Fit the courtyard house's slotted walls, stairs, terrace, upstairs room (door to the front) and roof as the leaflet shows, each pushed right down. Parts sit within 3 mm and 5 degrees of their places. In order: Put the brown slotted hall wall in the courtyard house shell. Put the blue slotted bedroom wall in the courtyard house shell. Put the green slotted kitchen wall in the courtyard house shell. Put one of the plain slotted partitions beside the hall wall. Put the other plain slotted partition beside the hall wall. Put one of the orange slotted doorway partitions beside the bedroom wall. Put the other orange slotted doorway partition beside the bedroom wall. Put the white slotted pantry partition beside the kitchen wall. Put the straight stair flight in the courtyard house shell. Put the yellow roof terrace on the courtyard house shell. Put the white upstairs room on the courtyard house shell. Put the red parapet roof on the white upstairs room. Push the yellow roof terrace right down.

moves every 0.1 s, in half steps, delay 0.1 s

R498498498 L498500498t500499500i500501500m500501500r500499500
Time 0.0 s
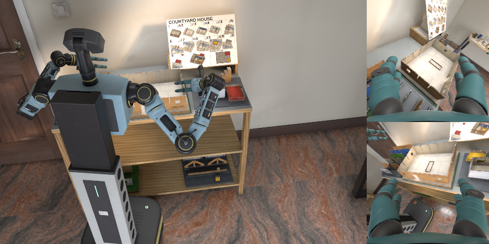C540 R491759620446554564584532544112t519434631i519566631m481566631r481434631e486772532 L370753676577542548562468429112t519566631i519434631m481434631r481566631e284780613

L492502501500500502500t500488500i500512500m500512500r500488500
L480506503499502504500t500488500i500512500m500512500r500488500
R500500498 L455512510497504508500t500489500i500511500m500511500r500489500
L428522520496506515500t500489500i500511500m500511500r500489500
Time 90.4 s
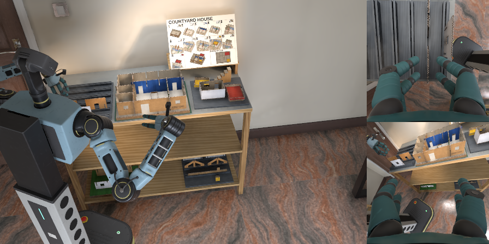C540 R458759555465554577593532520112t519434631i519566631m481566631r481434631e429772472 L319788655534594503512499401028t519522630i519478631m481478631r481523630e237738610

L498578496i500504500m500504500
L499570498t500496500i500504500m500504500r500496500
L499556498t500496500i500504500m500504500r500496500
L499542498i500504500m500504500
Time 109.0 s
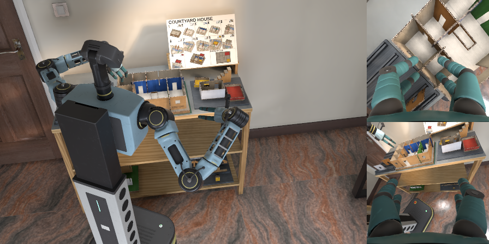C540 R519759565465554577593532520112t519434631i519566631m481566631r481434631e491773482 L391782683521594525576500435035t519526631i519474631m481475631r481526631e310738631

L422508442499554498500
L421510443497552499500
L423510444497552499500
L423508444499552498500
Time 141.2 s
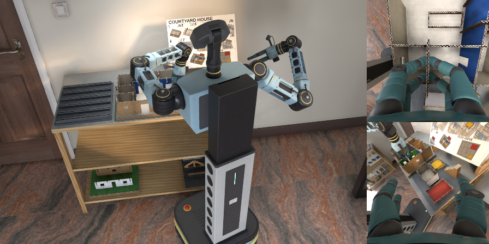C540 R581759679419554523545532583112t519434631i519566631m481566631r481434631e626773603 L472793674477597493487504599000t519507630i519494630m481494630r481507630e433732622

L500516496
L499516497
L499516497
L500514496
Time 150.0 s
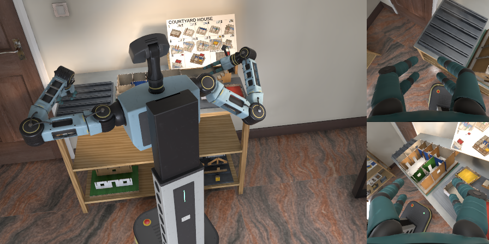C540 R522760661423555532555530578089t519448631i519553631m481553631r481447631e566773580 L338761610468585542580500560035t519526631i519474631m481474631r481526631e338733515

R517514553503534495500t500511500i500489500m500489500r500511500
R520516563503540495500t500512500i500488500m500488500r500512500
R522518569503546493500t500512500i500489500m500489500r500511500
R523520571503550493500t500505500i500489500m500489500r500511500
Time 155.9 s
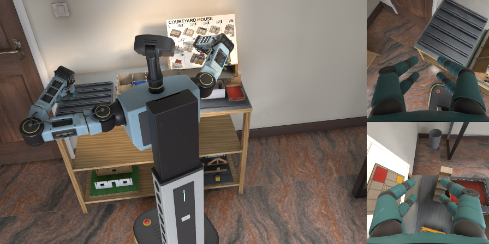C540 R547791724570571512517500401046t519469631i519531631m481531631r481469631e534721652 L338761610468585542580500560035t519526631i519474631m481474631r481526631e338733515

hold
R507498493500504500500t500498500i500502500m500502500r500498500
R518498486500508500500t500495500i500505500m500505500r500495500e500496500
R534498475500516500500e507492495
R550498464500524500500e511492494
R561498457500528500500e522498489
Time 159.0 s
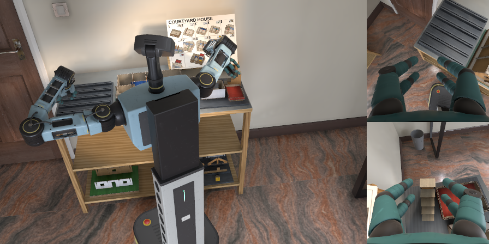C540 R562800714571571495493500400055t519464631i519536631m481536631r481464631e537723651 L338761610468585542580500560035t519526631i519474631m481474631r481526631e338733515

R500516498
R500518498
R499518496e483502507
R499518496e473496509
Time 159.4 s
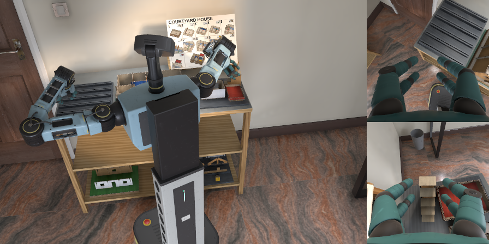C540 R561802714570571495493500400055t519464631i519536631m481536631r481464631e536724652 L338761610468585542580500560035t519526631i519474631m481474631r481526631e338733515

R500516498e465492511
R500514498e460490512
R500512498e456490513
R502510498e457488509
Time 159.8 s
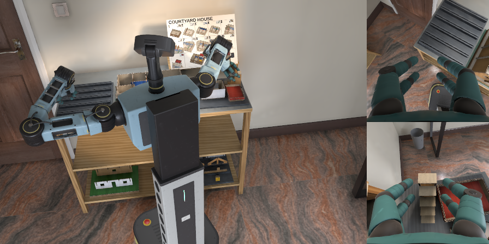C540 R561805714571571495493500400055t519464631i519536631m481536631r481464631e530723654 L338761610468585542580500560035t519526631i519474631m481474631r481526631e338733515

Re459492510
hold
hold
hold
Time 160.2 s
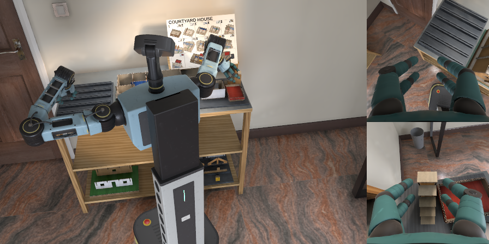C540 R562807714571571495493500400055t519464631i519536631m481536631r481464631e526722655 L338761610468585542580500560035t519526631i519474631m481474631r481526631e338733515

hold
hold
R500484498
R500466498e520484490
R502440498e537472480
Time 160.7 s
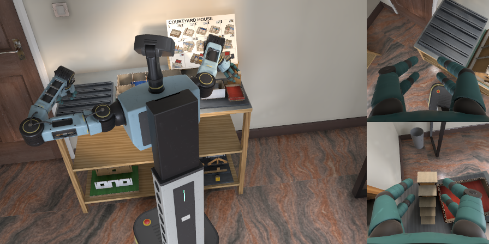C540 R562806714570571495493500400055t519464631i519536631m481536631r481464631e525721655 L338761610468585542580500560035t519526631i519474631m481474631r481526631e338733515

R502424498e538464476
R502424498e529466480
R502436498
R500458498
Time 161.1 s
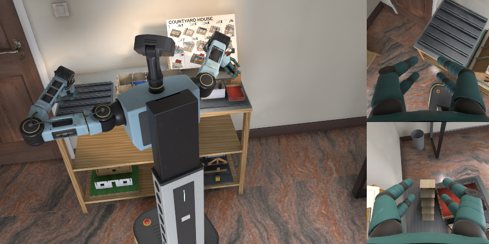C540 R562796714570571495493500400055t519464631i519536631m481536631r481464631e531716652 L338761610468585542580500560035t519526631i519474631m481474631r481526631e338733515

hold
hold
hold
hold
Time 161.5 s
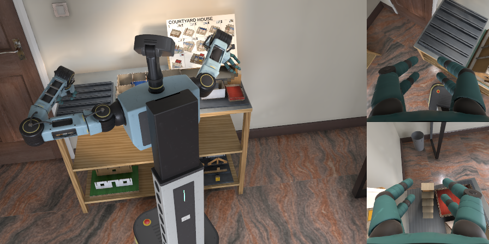C540 R562791714570571495493500400055t519464631i519536631m481536631r481464631e532713651 L338761610468585542580500560035t519526631i519474631m481474631r481526631e338733515

hold
R500504498
R500508498
R500512498
R500514498
R500514498
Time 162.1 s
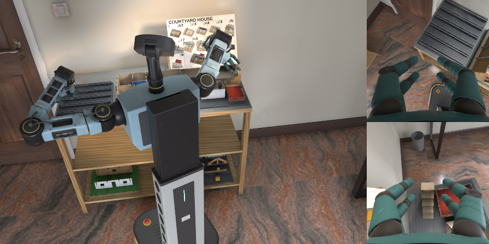C540 R562792714570571495493500400055t519464631i519536631m481536631r481464631e531714651 L338761610468585542580500560035t519526631i519474631m481474631r481526631e338733515

R500514498
R500514498
R500514498
R500514498
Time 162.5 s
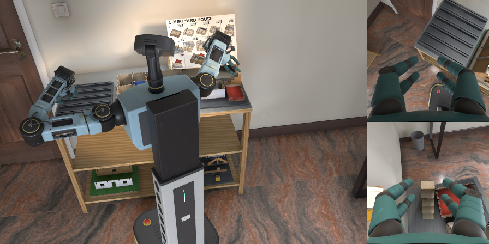C540 R561795714571571495492500400055t519464631i519536631m481536631r481464631e531716652 L338761610468585542580500560035t519526631i519474631m481474631r481526631e338733515

R502514498
R502514498
R502514498
R500514498
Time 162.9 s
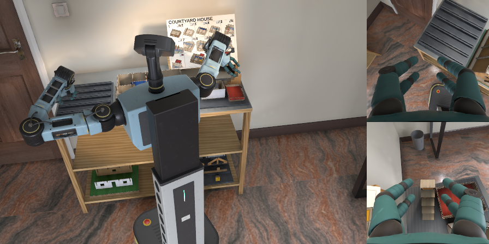C540 R561797714571571495493500400055t519464631i519536631m481536631r481464631e530717653 L338761610468585542580500560035t519526631i519474631m481474631r481526631e338733515

R500514498
R500514498
R500516498
R500516498
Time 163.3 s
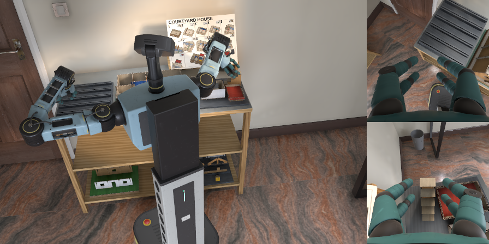C540 R561800714571571495492500400055t519464631i519536631m481536631r481464631e530718653 L338761610468585542580500560035t519526631i519474631m481474631r481526631e338733515

R500516498
R502516498
R502518498
R502518498
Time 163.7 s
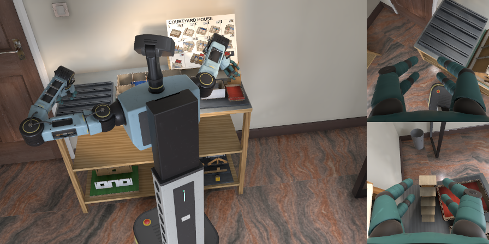C540 R561803714571571495493500400055t519464631i519536631m481536631r481464631e529720654 L338761610468585542580500560035t519526631i519474631m481474631r481526631e338733515

R500516498
R500514498e482504504
R500510498e476500505
R502508498e475498505
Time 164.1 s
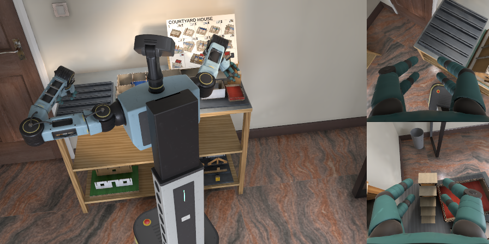C540 R561805714571571495493500400055t519464631i519536631m481536631r481464631e528722654 L338761610468585542580500560035t519526631i519474631m481474631r481526631e338733515

R500504498502500500500e480498504
hold
hold
R502498498
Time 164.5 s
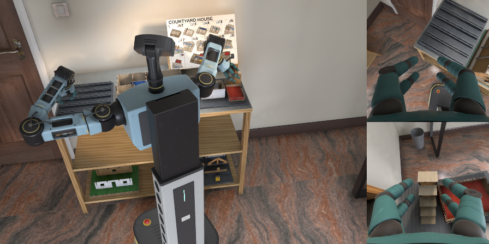C540 R561807714571571495493500400055t519464631i519536631m481536631r481464631e525722655 L338761610468585542580500560035t519526631i519474631m481474631r481526631e338733515

hold
hold
R502484498
R502468498e520486490
R500442498e537476482
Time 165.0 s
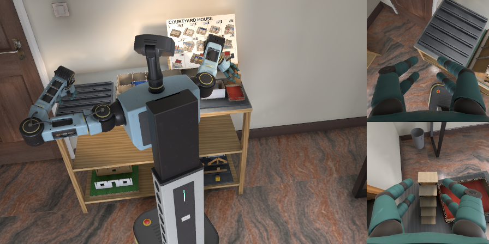C540 R562806714571571495493501400055t519464631i519536631m481536631r481464631e525721655 L338761610468585542580500560035t519526631i519474631m481474631r481526631e338733515

R500424498e542466475
R500422498e529464480
R502436498500500500500
R500460498
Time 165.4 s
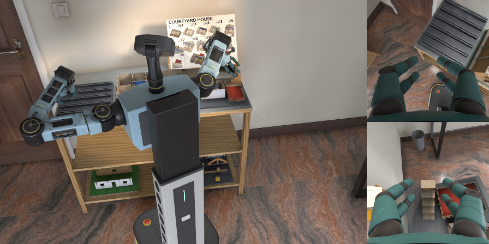C540 R561795714570571496493501400055t519464631i519536631m481536631r481464631e531716652 L338761610468585542580500560035t519526631i519474631m481474631r481526631e338733515

hold
R502492498
hold
hold
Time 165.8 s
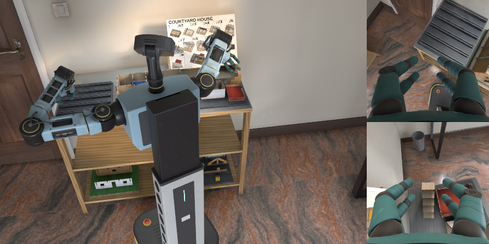C540 R561791714570571495493501400055t519464631i519536631m481536631r481464631e532714651 L338761610468585542580500560035t519526631i519474631m481474631r481526631e338733515

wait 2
R500502498
R500508498
R499512496498500500500
R499514496
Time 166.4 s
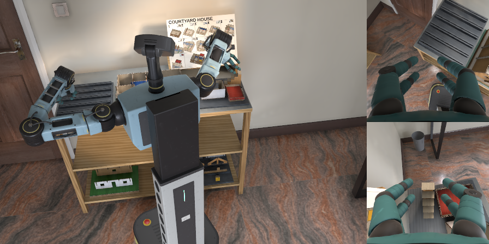C540 R561792714571571495493501400055t519464631i519536631m481536631r481464631e532714651 L338761610468585542580500560035t519526631i519474631m481474631r481526631e338733515

R499514496
R502514498
R502514498
R502514498
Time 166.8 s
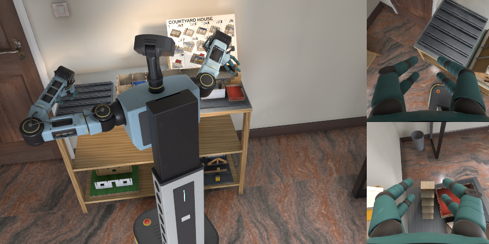C540 R561795714570571495493500400055t519464631i519536631m481536631r481464631e531716652 L338761610468585542580500560035t519526631i519474631m481474631r481526631e338733515

R500514498
R500514498
R500514498
R500514498
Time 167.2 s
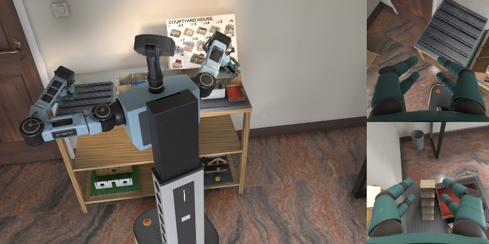C540 R561797714570571495493500400055t519464631i519536631m481536631r481464631e531717652 L338761610468585542580500560035t519526631i519474631m481474631r481526631e338733515

R500514498
R500514498
R502514498
R502516498
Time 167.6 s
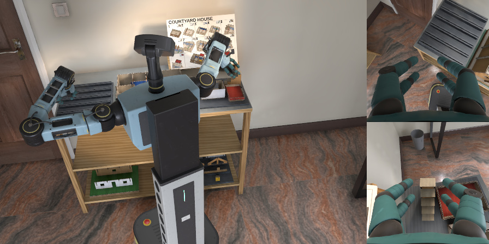C540 R561799714570571495493500400055t519464631i519536631m481536631r481464631e530718653 L338761610468585542580500560035t519526631i519474631m481474631r481526631e338733515

R500516498
R500516498
R500516498
R502518498
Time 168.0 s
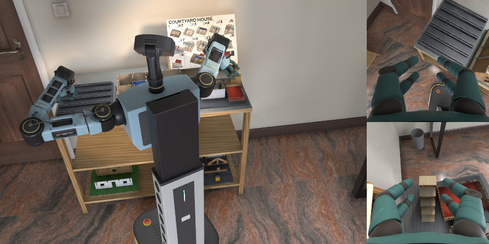C540 R561802714570571495493500400055t519464631i519536631m481536631r481464631e530720654 L338761610468585542580500560035t519526631i519474631m481474631r481526631e338733515

R502518498
R499516496
R499514496e481504506
R499510496e469498508
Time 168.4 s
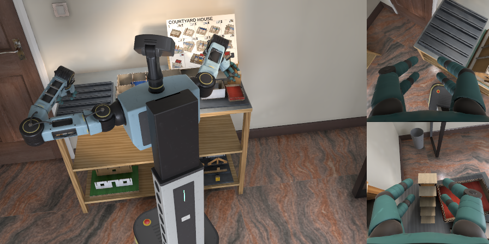C540 R561806714570571495493500400055t519464631i519536631m481536631r481464631e528722654 L338761610468585542580500560035t519526631i519474631m481474631r481526631e338733515

R502506498e467496507
hold
hold
hold
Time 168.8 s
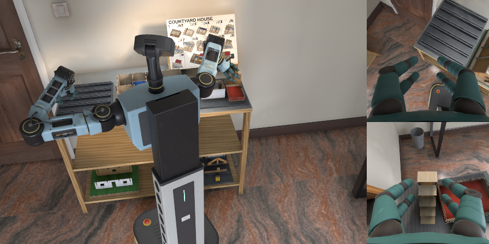C540 R561807714570571495493500400055t519464631i519536631m481536631r481464631e525721655 L338761610468585542580500560035t519526631i519474631m481474631r481526631e338733515

hold
hold
R500484498
R500468498e522486489
R500442498e535474483
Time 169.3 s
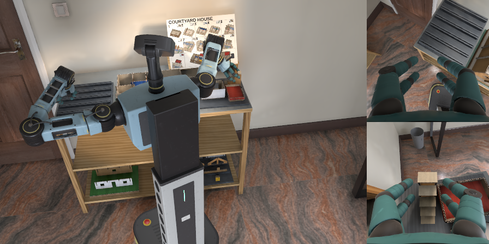C540 R561806714570571495493500400055t519464631i519536631m481536631r481464631e524721655 L338761610468585542580500560035t519526631i519474631m481474631r481526631e338733515

R502426498e538466478
R502426498
R502438498
R500460498
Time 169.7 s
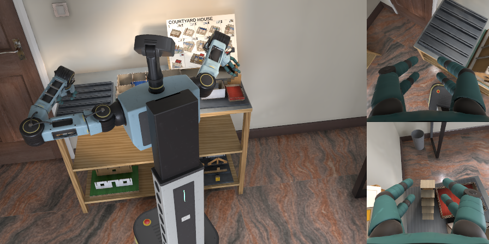C540 R561795714570571495493500400055t519464631i519536631m481536631r481464631e530716652 L338761610468585542580500560035t519526631i519474631m481474631r481526631e338733515

hold
hold
hold
hold
hold
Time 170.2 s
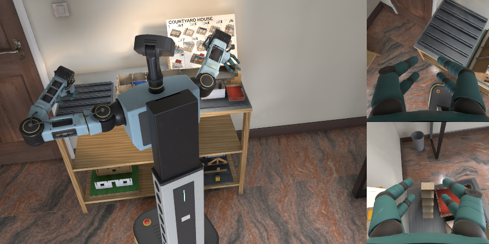C540 R561791714570571495493500400055t519464631i519536631m481536631r481464631e531713651 L338761610468585542580500560035t519526631i519474631m481474631r481526631e338733515

R501504496500500502500
R502508498
R502512498501500504500
R500514498501500504500
R500514498501500506500
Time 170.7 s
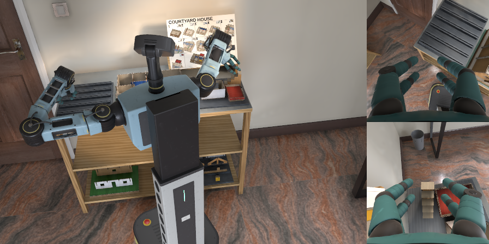C540 R561793714569572495493500400055t519464631i519536631m481536631r481464631e531714651 L338761610468585542580500560035t519526631i519474631m481474631r481526631e338733515

R500514498
R502514498501500504500
R502514498501500504500
R500514498501500506500
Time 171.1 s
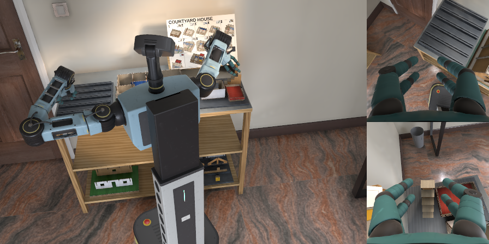C540 R561796714568574495493500400055t519464631i519536631m481536631r481464631e532715651 L338761610468585542580500560035t519526631i519474631m481474631r481526631e338733515

R500514498
R500514498501500506500
R500514498
R500512498501500504500
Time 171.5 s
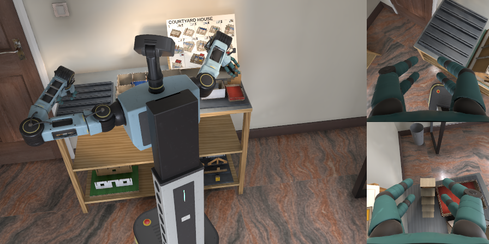C540 R561798714565576495493500400055t519464631i519536631m481536631r481464631e532716652 L338761610468585542580500560035t519526631i519474631m481474631r481526631e338733515

R500512498501500504500
R502512498501500506500
R502514498
R502514498501500506500
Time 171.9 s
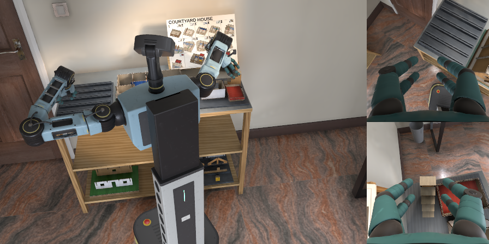C540 R561800714564577495493500400055t519464631i519536631m481536631r481464631e533717652 L338761610468585542580500560035t519526631i519474631m481474631r481526631e338733515

R500514498
R500514498501500506500
R499514496
R499514496501498506500
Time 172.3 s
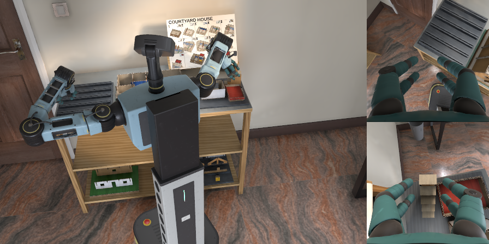C540 R561803714562579496493500400055t519464631i519536631m481536631r481464631e533718652 L338761610468585542580500560035t519526631i519474631m481474631r481526631e338733515

R500514498
R500514498501500504500
R500514498501500504500
R500514498501500506500
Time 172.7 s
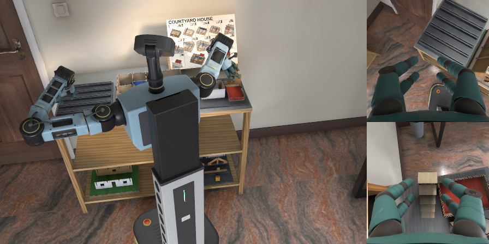C540 R561806714560580496493500400055t519464631i519536631m481536631r481464631e534720652 L338761610468585542580500560035t519526631i519474631m481474631r481526631e338733515

R502514498
R502512498501500504500
R502510498
R500504498500500502500
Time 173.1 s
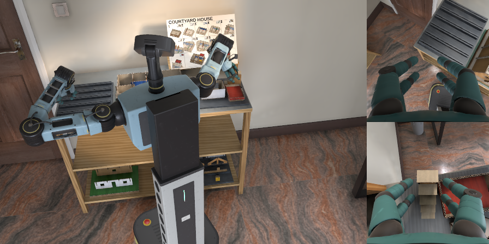C540 R561808714558581496493501400055t519464631i519536631m481536631r481464631e534721652 L338761610468585542580500560035t519526631i519474631m481474631r481526631e338733515

hold
hold
Rt500504500i500496500m500496500r500504500
Rt500503499i500495499m500495499r500505499
Rt500502500i500498500m500498500r500502500
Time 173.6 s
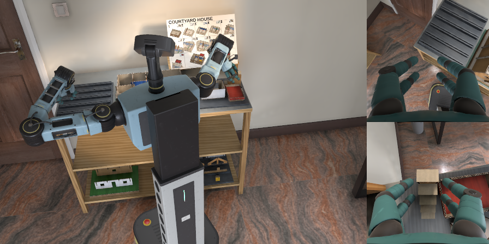C540 R561808714557582496493501400052t519466631i519534631m481534631r481466631e534721652 L338761610468585542580500560035t519526631i519474631m481474631r481526631e338733515

Rt500504499i500494499m500494499r500506499
Rt500502500i500499500m500499500r500501500
Rt500505499i500492499m500492499r500508499
Rt500500501i500501501m500501501r500499501
hold
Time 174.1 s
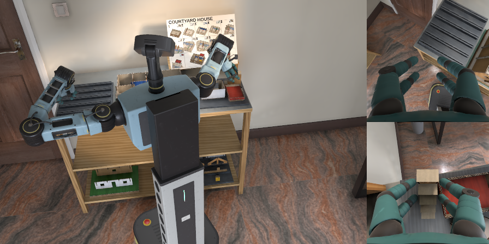C540 R561808714557582496493501400041t519471630i519528630m481528630r481472630e534721652 L338761610468585542580500560035t519526631i519474631m481474631r481526631e338733515

hold
Rt500499500i500502500m500495501r500505501
Rm500497502r500503502
Rm500497501r500503501
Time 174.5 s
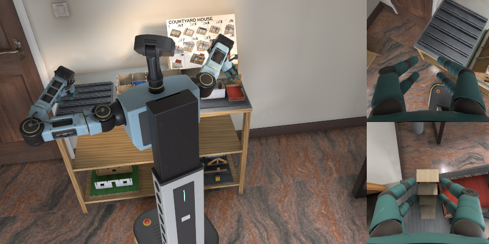C540 R561808714557582496493501400046t519469631i519531631m481528632r481472632e534721652 L338761610468585542580500560035t519526631i519474631m481474631r481526631e338733515

Rm500496501r500504501
Rm500495500r500505500
Rm500495500r500505500
Rm500494500r500506500
